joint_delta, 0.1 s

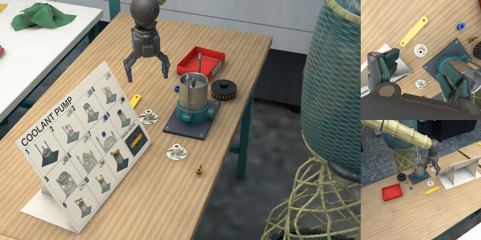R joints 121 22 51 108 -67 -60 -50, 683 -12 176, 1 -1 -100, -87 -50 0, 100. Torso joints 657. Camera 122 1357 1131, 25 -75 -61, -95 -31 0

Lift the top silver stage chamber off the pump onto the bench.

R532515520509530466489512 T499
